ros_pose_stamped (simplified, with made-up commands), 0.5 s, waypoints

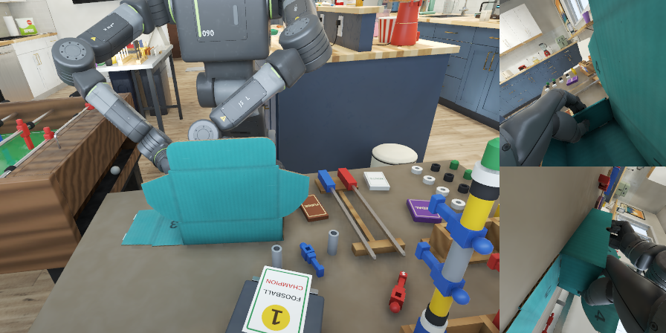R 548 -23 56, 94 7 -33, -7 100 1, 0, tips 18 47 122, 24 61 125, 6 42 120, -9 41 57, -21 41 51. L 511 178 47, 22 29 -93, 6 -96 -29, 4, tips 17 -43 122, 24 -62 125, 7 -61 125, -10 -43 56, -22 -42 51. Base. Camera 1056 201 450, -87 -12 -48, -11 99 -5
right_pose: {position: {x: 0.5485, y: -0.0226, z: 0.0565}, orientation: {x: -0.028, y: 0.815, z: 0.025, w: 0.579}}
right_gripper: {position: 0.0000}
right_thumb: {thumb_x: 0.0178, thumb_y: 0.0475, thumb_z: 0.1219}
right_index: {index_x: 0.0237, index_y: 0.0609, index_z: 0.1252}
right_middle: {middle_x: 0.0058, middle_y: 0.0418, middle_z: 0.1199}
right_ring: {ring_x: -0.0094, ring_y: 0.0406, ring_z: 0.0574}
right_little: {little_x: -0.0215, little_y: 0.0405, little_z: 0.0513}
left_pose: {position: {x: 0.5114, y: 0.1784, z: 0.0472}, orientation: {x: -0.982, y: -0.015, z: -0.114, w: 0.148}}
left_gripper: {position: 0.0039}
left_thumb: {thumb_x: 0.0169, thumb_y: -0.0425, thumb_z: 0.1217}
left_index: {index_x: 0.0237, index_y: -0.0623, index_z: 0.1254}
left_middle: {middle_x: 0.0066, middle_y: -0.0607, middle_z: 0.1251}
left_ring: {ring_x: -0.0101, ring_y: -0.0435, ring_z: 0.0558}
left_little: {little_x: -0.0218, little_y: -0.0418, little_z: 0.0511}
base: {forward: 0.0000, left: 0.0000, turn_left: 0.000}

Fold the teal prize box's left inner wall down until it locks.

right_pose: {position: {x: 0.5494, y: -0.0239, z: 0.0442}, orientation: {x: -0.029, y: 0.816, z: 0.022, w: 0.577}}
right_thumb: {thumb_x: 0.0170, thumb_y: 0.0396, thumb_z: 0.1226}
right_index: {index_x: 0.0243, index_y: 0.0666, index_z: 0.1249}
right_middle: {middle_x: 0.0063, middle_y: 0.0523, middle_z: 0.1214}
right_ring: {ring_x: -0.0095, ring_y: 0.0406, ring_z: 0.0590}
right_little: {little_x: -0.0211, little_y: 0.0400, little_z: 0.0532}
left_pose: {position: {x: 0.5107, y: 0.1792, z: 0.0428}, orientation: {x: -0.983, y: -0.014, z: -0.112, w: 0.146}}
left_gripper: {position: 0.0000}
left_thumb: {thumb_x: 0.0160, thumb_y: -0.0515, thumb_z: 0.1186}
left_index: {index_x: 0.0222, index_y: -0.0528, index_z: 0.1219}
left_middle: {middle_x: 0.0061, middle_y: -0.0536, middle_z: 0.1223}
left_ring: {ring_x: -0.0102, ring_y: -0.0435, ring_z: 0.0556}
left_little: {little_x: -0.0211, little_y: -0.0410, little_z: 0.0514}
